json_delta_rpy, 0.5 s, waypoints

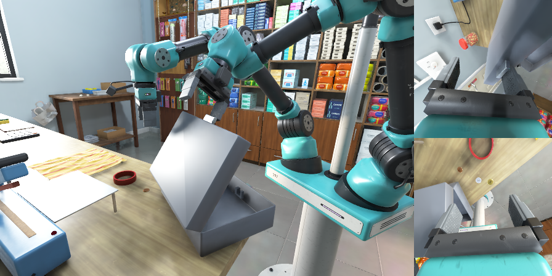R 717 -196 213, 0 0 -100, 0 -100 0, 94. L 627 52 290, 54 37 -75, -80 -5 -60, 85. Camera 828 512 370, -40 -86 -30, -91 42 2

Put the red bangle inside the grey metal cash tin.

{"right": {"position": {"x": 63.0, "y": -8.1, "z": -100.1}, "rotation": {"roll": 0.0, "pitch": -0.2, "yaw": 0.0}}, "left": {"position": {"x": 87.2, "y": 4.0, "z": 22.7}, "rotation": {"roll": -0.1, "pitch": 6.2, "yaw": -0.1}, "grip": 0.90}}
